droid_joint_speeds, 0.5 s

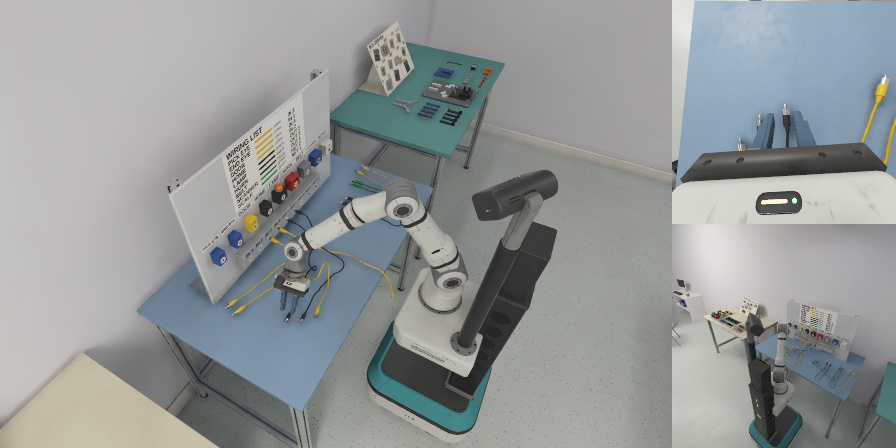R joints -32 26 103 38 45 -92, 488 378 61, -6 47 -88, 99 13 0, 27. Torso joints 349. Base. Camera -20 948 1254, 34 -60 -72, -87 -49 0

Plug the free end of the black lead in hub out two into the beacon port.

[0.01, 0.07, 0.02, 0.06, -0.05, -0.13, 0.75, 0.000, 0.000, 0.000, 0.000]
